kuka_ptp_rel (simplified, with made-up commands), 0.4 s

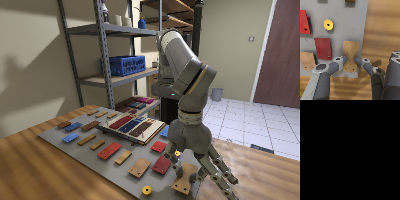R joints -24 57 14 54 -37 84 -79, 689 366 56, 0 0 -100, -1 100 0, 20, tips 0 -20 176, 30 121 161, 0 24 179, -30 124 157. Torso joints 663. Base. Camera 1014 457 408, -79 -51 -35, -53 85 -3

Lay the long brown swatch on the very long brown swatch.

PTP_REL {A1 4.95, A2 -10.46, A3 1.07, A4 14.39, A5 2.28, A6 -3.92, A7 -0.33}
GRIP(5.7)
SET_index({index_x 0.0, index_y -1.5, index_z 1.3})
SET_ring({ring_x 0.0, ring_y -1.7, ring_z 2.6})
